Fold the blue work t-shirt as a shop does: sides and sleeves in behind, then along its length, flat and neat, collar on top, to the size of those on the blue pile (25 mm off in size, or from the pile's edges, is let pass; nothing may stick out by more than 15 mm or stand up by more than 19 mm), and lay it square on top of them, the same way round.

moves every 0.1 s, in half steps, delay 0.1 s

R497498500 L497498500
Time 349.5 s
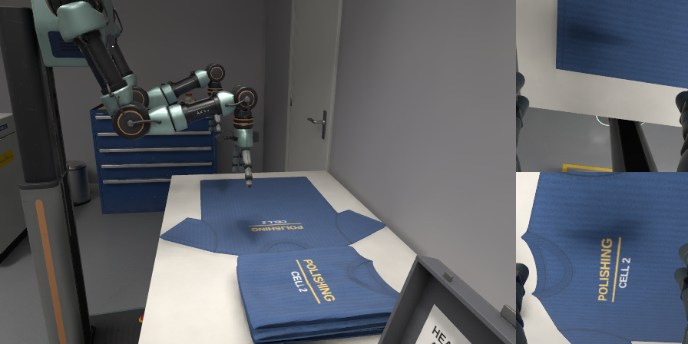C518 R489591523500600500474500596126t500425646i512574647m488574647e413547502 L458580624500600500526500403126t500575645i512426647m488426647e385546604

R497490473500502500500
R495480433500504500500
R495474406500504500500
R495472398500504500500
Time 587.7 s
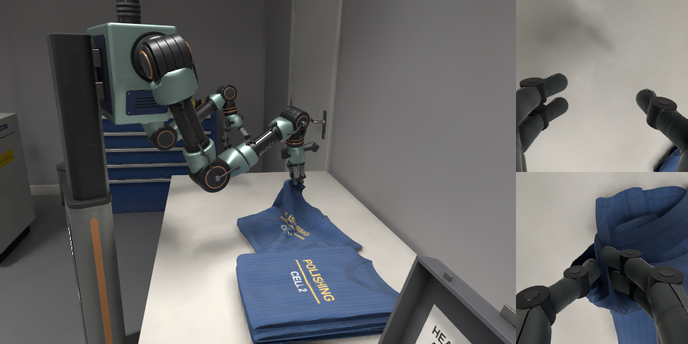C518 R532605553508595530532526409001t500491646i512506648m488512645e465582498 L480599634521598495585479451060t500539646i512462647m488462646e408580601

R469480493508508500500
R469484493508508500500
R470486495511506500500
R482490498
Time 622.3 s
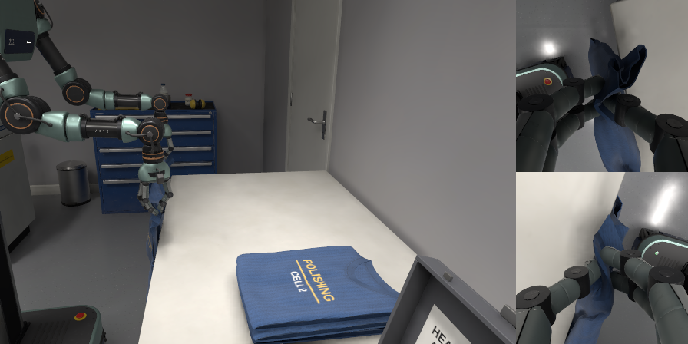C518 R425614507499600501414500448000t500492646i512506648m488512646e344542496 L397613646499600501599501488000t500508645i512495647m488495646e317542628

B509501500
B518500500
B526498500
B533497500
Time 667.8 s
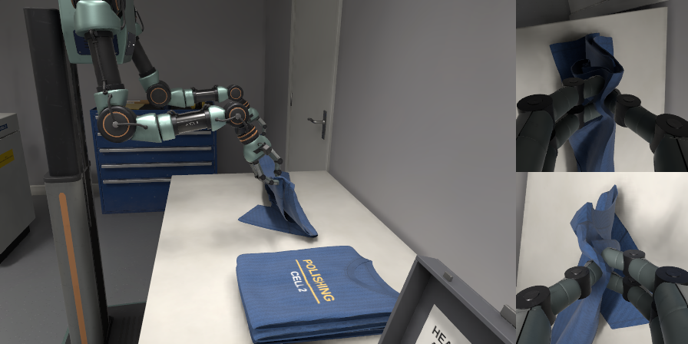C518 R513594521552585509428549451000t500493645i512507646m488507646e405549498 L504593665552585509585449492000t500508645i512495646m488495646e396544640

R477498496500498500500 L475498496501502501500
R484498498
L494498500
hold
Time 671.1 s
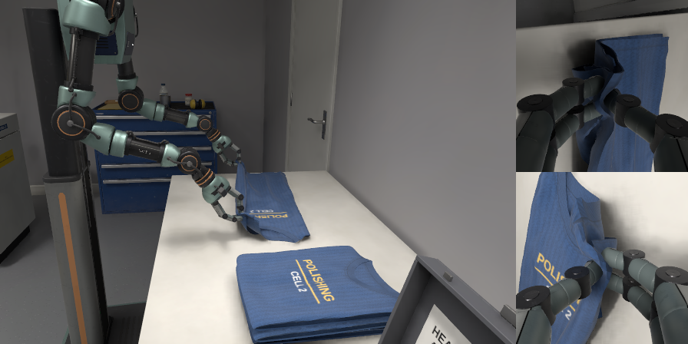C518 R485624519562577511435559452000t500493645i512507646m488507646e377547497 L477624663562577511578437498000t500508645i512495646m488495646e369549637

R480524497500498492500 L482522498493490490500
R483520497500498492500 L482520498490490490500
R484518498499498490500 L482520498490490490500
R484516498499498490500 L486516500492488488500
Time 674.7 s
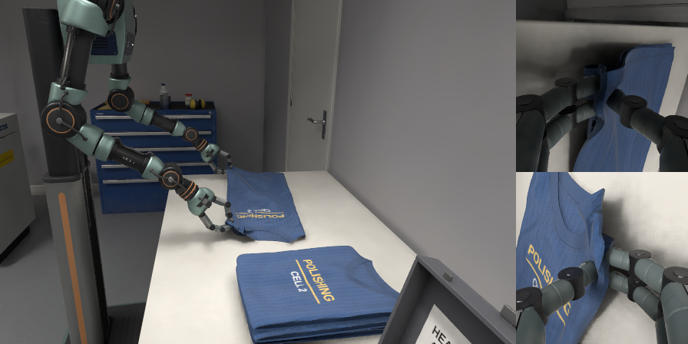C518 R477630518570570513444565449014t500484644i512516646m488515646e371546497 L467630662570570512569429510014t500516644i512485646m488485646e360549636

R497494500500502500500t500491501i500509501m500509501 L496494498504502502500t500509500i500490500m500491500
R496494498i500502500m500503500 L496496498503502500500t500502500i500497500
R496494498501500501500 L496494498503504500500
R496496498 L494494500504504502500
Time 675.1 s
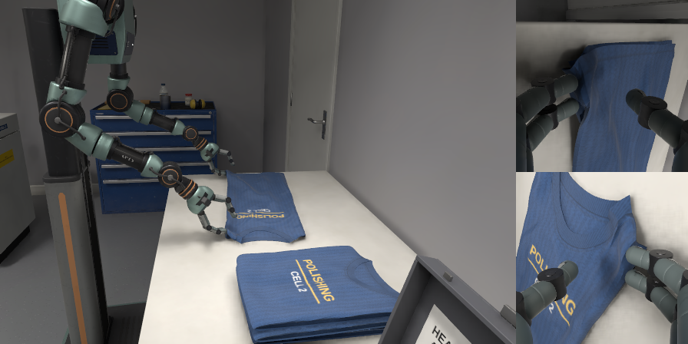C518 R477629518570570512443565450041t500470646i512528647m488528647e370545497 L466629662570570512570429506041t500530645i512471646m488472646e359548636

R490496498500500503500 L492496500503504503500
R484496498 L484496498501504504500
R479496498498500504500 L477496496503504503500
R473498498 L472496496504504504500
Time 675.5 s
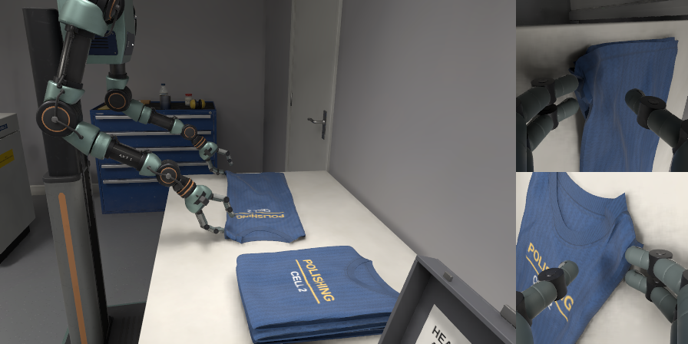C518 R474629518569572512442564450041t500470646i512528646m488528646e368545496 L464629662568572512572431503040t500529645i512472646m488472646e357548636

R470498498500500503500 L469498496503504506500
R472496496500500503500 L470496498501504504500
R479496498498500504500 L476496498503504503500
R486496500500500506500 L484496498504504504500
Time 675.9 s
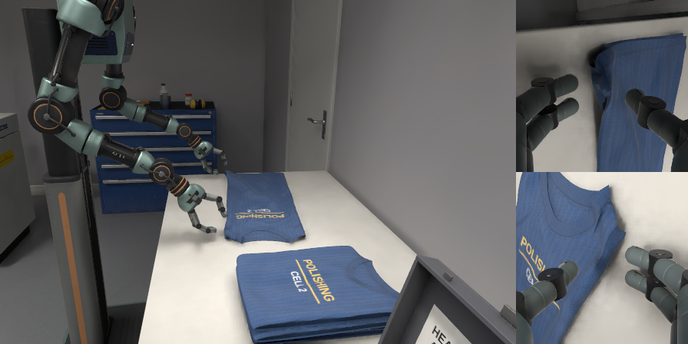C518 R468628517566574512440562449041t500470646i512528646m488528646e364543496 L457628661566574511575433499040t500529645i512472646m488472646e352547636

R493492498500502508500 L493492498503504509500
R499486499498502513500 L500486500502506514500
R503480500500500514500 L503478500504508516500
R504472502500500514500 L503470500502508514500
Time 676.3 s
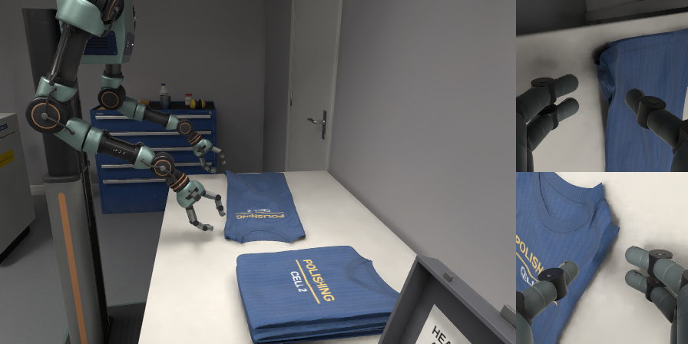C518 R467626517561579510435557449041t500470646i512528646m488528646e363542496 L456626661561579510580440494040t500529645i512472646m488472646e351547637

R506464500497502514500 L503464500502506514500
R508458500497502514500 L504460499502506514500
R513456502500502514500 L506456500502508514500
R514458503500500514500 L506456500502508514500
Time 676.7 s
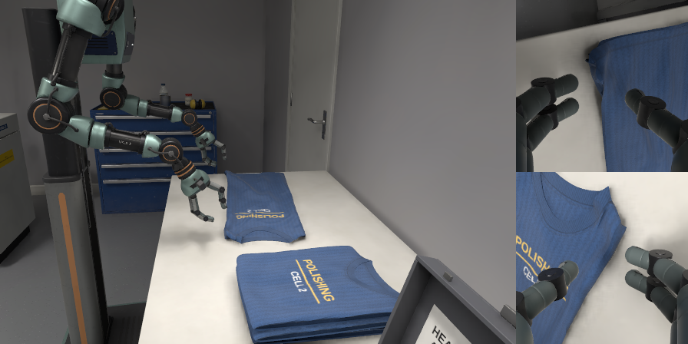C518 R468619517552585509429549449041t500470646i512528646m488528646e364543495 L457619661552585509585449489040t500529645i512472646m488472646e352546639

R508472500 L504472499501504510500
R503490500500500503500
R499498499
L497498500
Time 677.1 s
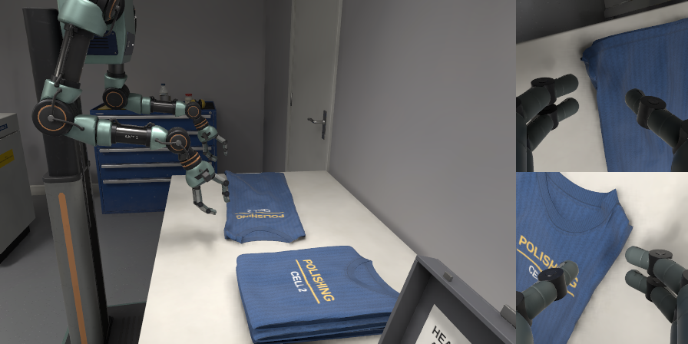C518 R470614518547588508426545449041t500470646i512528646m488528646e367544494 L458614661548588508588454486040t500529645i512472646m488472646e353546641

R497498500499498499500t500496499i500504500m500504500 L499498499500502500500t500505500i500496500m500495500
R503498506497486497500t500489499i500511500m500511500 L503496494504514499500t500511500i500489500m500489500
R507496510494474497500t500490500 L509494489509526497500i500490500
R511494512493468496500 L512494486509532497500
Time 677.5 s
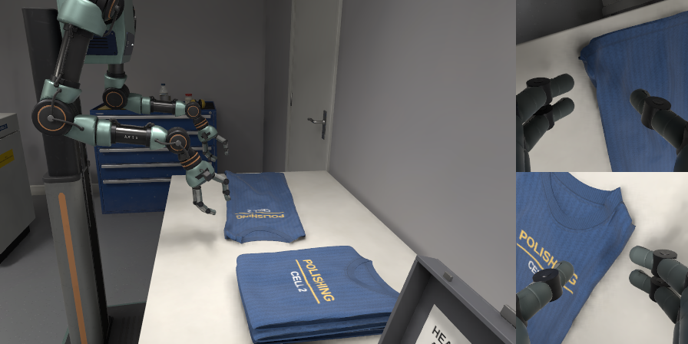C518 R471614519548587510431545443053t500464645i512534647m488534647e367544494 L458614661549587507586454479053t500536645i512466647m488465646e354546641

R514492515492468494500 L513492485509534497500
R515490519493466493500 L515490484510534496500
R515490522495466494500 L516490482509532497500
R518490522492466494500 L519490479509532497500
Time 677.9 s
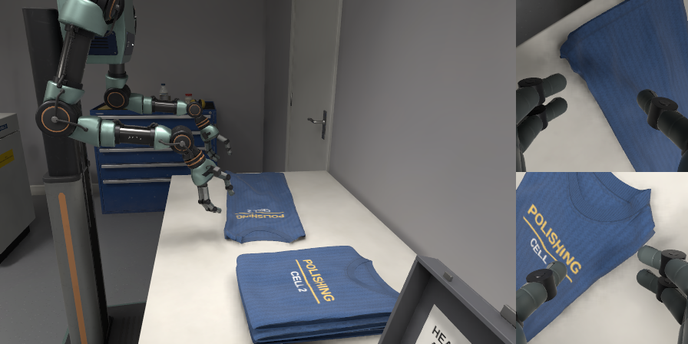C518 R474612522548586518449544426062t500460646i512539646m488539646e370545494 L461612657551586500577454455061t500540645i512462646m488461646e355547641

R518490522492468494500 L521490478510534496500
R519488526493468496500 L521490475509534497500
R519488526493468496500 L521488475509532497500
R522488529495466494500 L522486474509532497500
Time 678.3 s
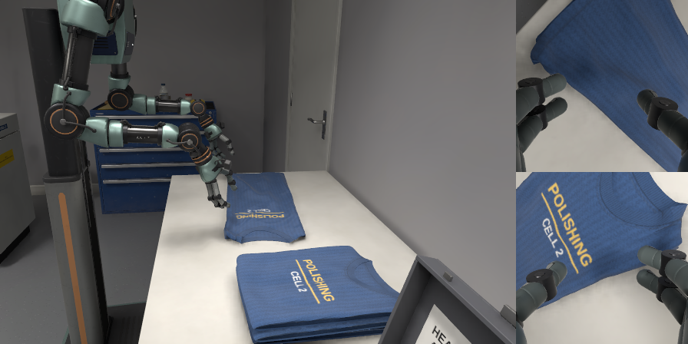C518 R478610528546585524471540413062t500460646i512539646m488539646e374546495 L466610652552585493562457434061t500540645i512461646m488461646e359548640

R522488529493468496500 L522486474509532497500
R522486529492468494500 L525486474509532497500
R523486530492466494500 L525486471509534497500
R524486532493466496500 L526484470510534496500
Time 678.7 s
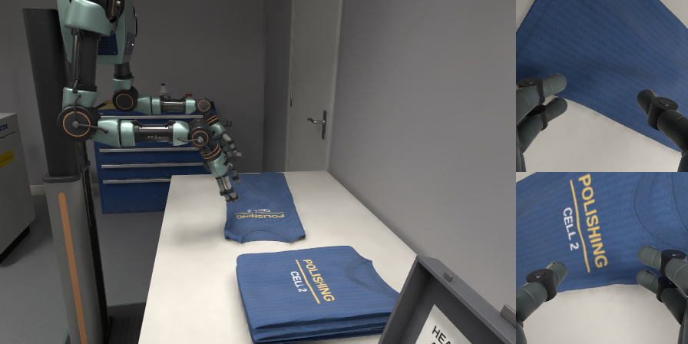C518 R483608535543585531496536407062t500460646i512539646m488539646e380548499 L472608646551585486543461418061t500540645i512461646m488461646e364549637

R523486530495470494500 L524486472509530497500
R512490519497482497500 L513492482504518499500
R503494506
hold
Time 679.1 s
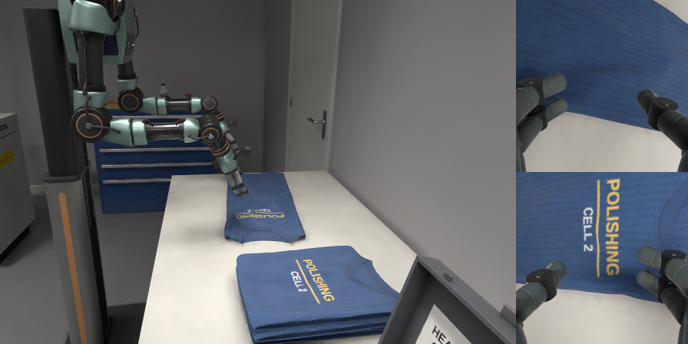C518 R487606540539585535513532406062t500460646i512539646m488539646e387549502 L476606641549585481527465410061t500540645i512461646m488461646e370549635

L496496498500500500500
hold
L500498500
hold
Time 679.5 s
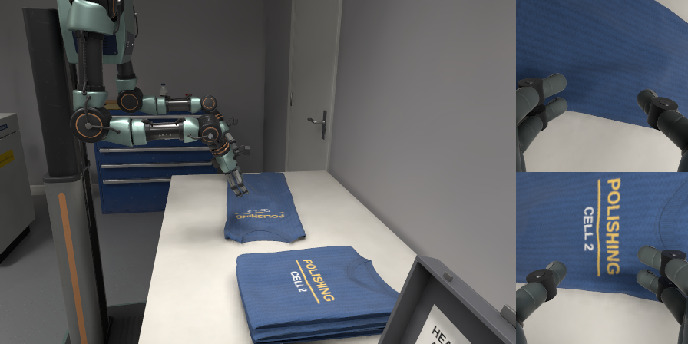C518 R487606540539585535513532406062t500460646i512539646m488539646e387549502 L476606641549585481527465410061t500540645i512461646m488461646e370549635

R501500499 L500500500
L499500501
R499500499
hold
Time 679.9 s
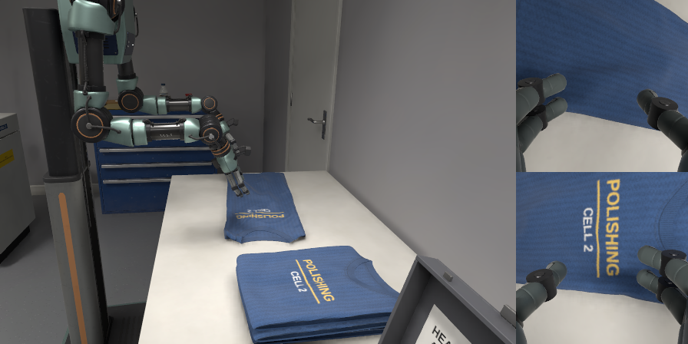C518 R488606540539585535513532406062t500460646i512539646m488539646e387549502 L476606641549585481527465410061t500540645i512461646m488461646e370549635

hold
hold
R511492515497486497500 L512492486504514499500
R522488529493472496500 L524488472509528497500
R527486535492466494500 L529486467510534496500
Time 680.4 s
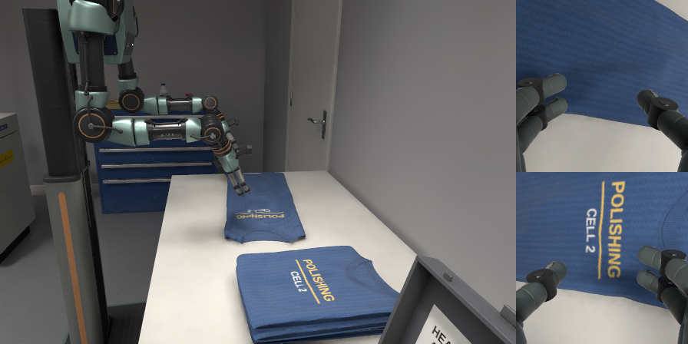C518 R489605542538585536520531407062t500460646i512539646m488539646e388550503 L478605639549585480520467408061t500540645i512461646m488461646e371549634

R527486535492466494500 L529486470510534499500
R526484533493466496500 L528482468509534497500
R523484533493466496500 L526484470509532497500
R523484533493468496500 L524486470509532497500
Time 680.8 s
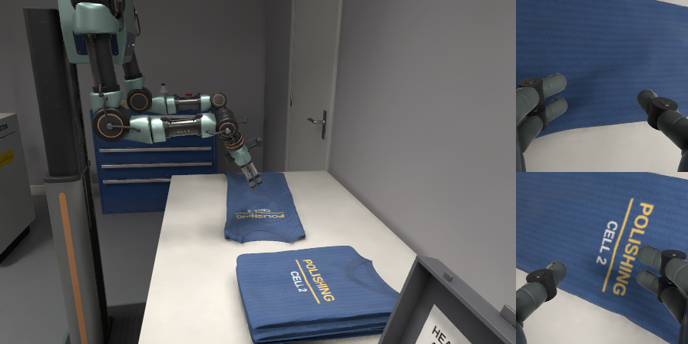C518 R495602550531586540545524414062t500460646i512539646m488539646e398550509 L485602633544586474495473404061t500540645i512461646m488461646e380549631

R524484532492468494500 L525484471510534496500
R523486530493468493500 L525484471510532496500
R523486530495468494500 L525486471509532497500
R523486530493468496500 L524486472509534497500
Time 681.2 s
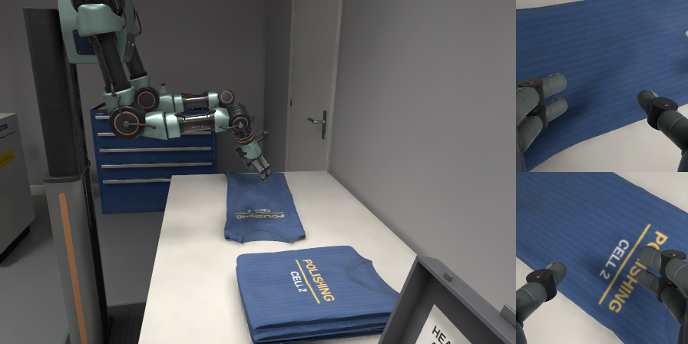C518 R501599558524587543568516428062t500460646i512539646m488539646e409548515 L491599625538587469468481407061t500540645i512461646m488461646e391547626

R522486529492466494500 L523486475509534497500
R520488528492466494500 L521488475510532499500
R519486526493468496500 L521488475510532499500
R516488523493468496500 L519488477509532497500
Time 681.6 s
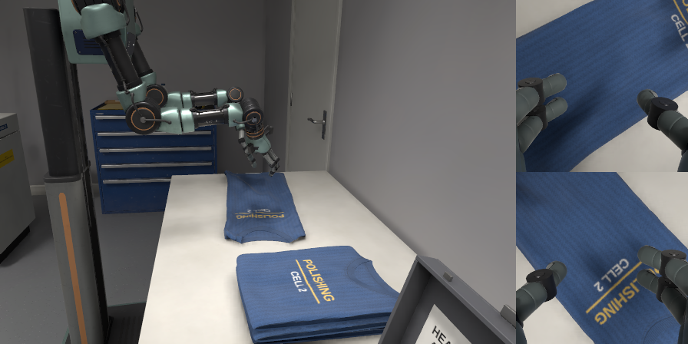C518 R506597564517589543583510445062t500460646i512539646m488539646e416546519 L496597621532589467448488415061t500540645i512461646m488461646e397545625

R516488523492468494500 L519488479510532496500
R515490522492468494500 L516488479510532496500
R512490519493468496500 L513490482509532497500
R511492517493468496500 L512492486509532497500
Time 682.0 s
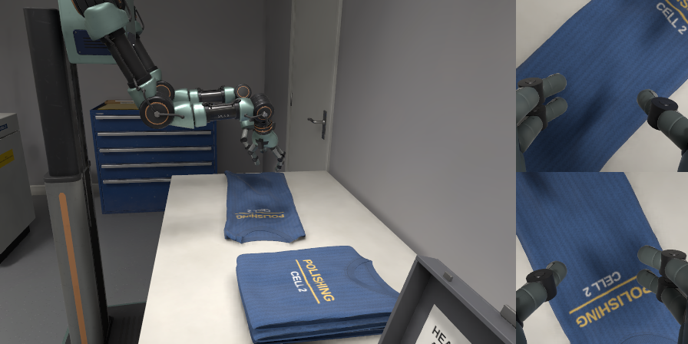C518 R509595569510591541594504466062t500460646i512539646m488539646e425542524 L500595616526591466428495430061t500540645i512461646m488461646e405542622

R511492515493468493500 L510492488509534497500
R507492510493468493500 L507494490509534497500
R501494504493466496500 L503494494509532497500
R499498501493468496500 L499496499510532496500
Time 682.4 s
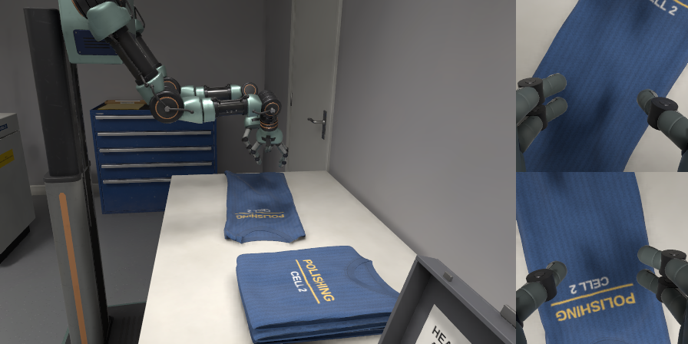C518 R511594572505592538600499491062t500460646i512539646m488539646e431539527 L502594614519592467413500451061t500540645i512461646m488461646e411538621

R500498500492468494500 L497498500511532498500
R497496500492468494500 L499496499509532497500
R497496500493470496500 L499496499507530499500
R497498500496480498500 L499498499504518499500
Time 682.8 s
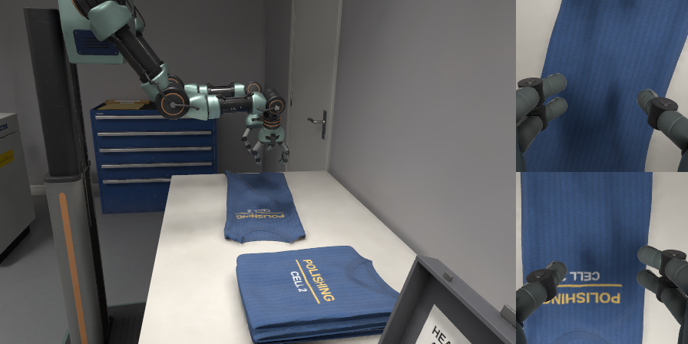C518 R511594571499594533599495516062t500460646i512539646m488539646e435536529 L502594614513594469404505473061t500540645i512461646m488461646e415536621

R500498500499494499500 L499498499501506499500
R497498500
hold
hold
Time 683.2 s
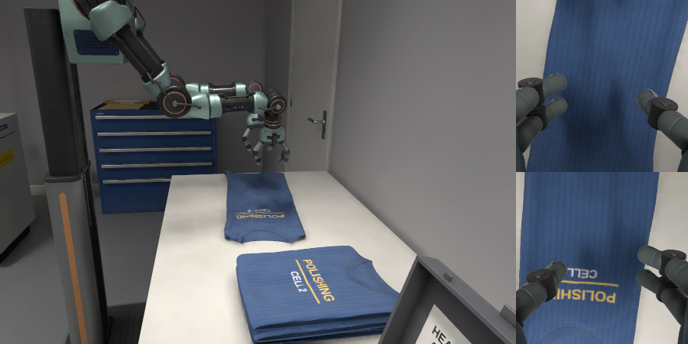C518 R512594572498595532598495521062t500460646i512539646m488539646e436535529 L502594614512595470402505479061t500540645i512461646m488461646e416535621

hold
R497498500 L497498500
L496496498
hold
hold
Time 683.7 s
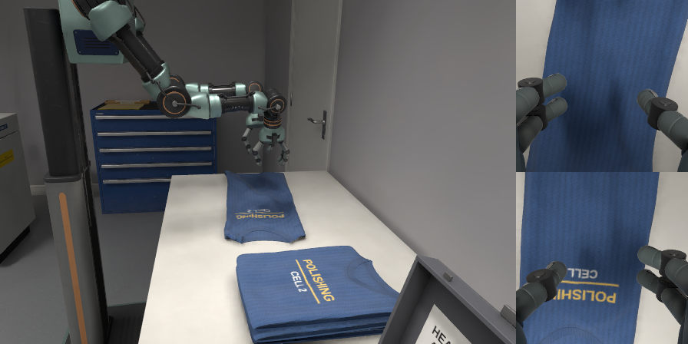C518 R511594572498595532598495521062t500460646i512539646m488539646e436535529 L502594614512595470402505479061t500540645i512461646m488461646e416535621

hold
B499502499
R497498500 B495509495
B490520490
B484530485
